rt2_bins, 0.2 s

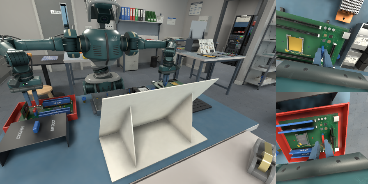R 379 -419 72, 0 0 -100, 10 -99 0, 17. L 384 341 77, 0 0 -100, 0 -100 0, 7. Base. Camera 1068 -214 419, -80 40 -44, 43 90 5

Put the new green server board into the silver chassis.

0 128 133 133 128 128 157 215 129 93 133 128 128 128 255 128 128 128
